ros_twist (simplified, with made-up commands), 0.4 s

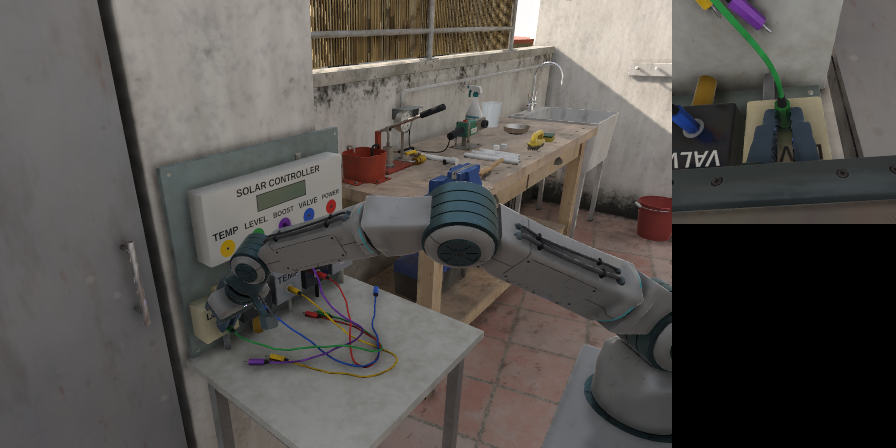R 762 288 95, 55 -6 -83, 9 100 -1, 12. Base. Camera 95 787 637, 56 -74 -38, -80 -60 -3

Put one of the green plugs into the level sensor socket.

twist: {linear: {x: 0.000, y: 0.005, z: -0.001}, angular: {x: 0.01, y: 0.00, z: 0.01}}
gripper: {position: 0.028}
cmd_vel: {linear: {x: -0.001, y: 0.000}, angular: {z: -0.001}}
